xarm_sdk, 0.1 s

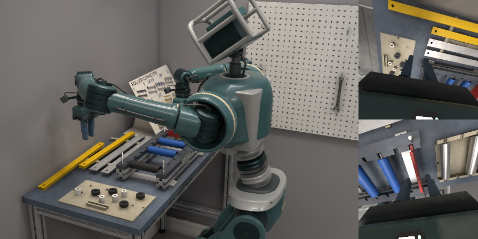R 341 -296 925, 0 0 -100, -1 -100 0, 38. L 538 127 986, 0 1 -100, -1 -100 -1, 26. Base. Camera -354 1345 1586, 37 -86 -34, -92 -40 1
right.set_servo_cartesian([340.8, -296.0, 924.9, -179.9, 0.2, -0.4])
right.set_gripper_position(292)
left.set_servo_cartesian([538.4, 127.2, 986.4, -179.6, -0.1, -0.5])
left.set_gripper_position(204)
base.move(0.0, 0.0, 0.0)

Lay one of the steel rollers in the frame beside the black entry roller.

right.set_servo_cartesian([338.6, -349.9, 922.9, -180.1, 0.2, -0.5])
left.set_servo_cartesian([538.4, 127.1, 986.7, -179.6, -0.1, -0.5])
base.move(0.0, -0.2, 0.0)
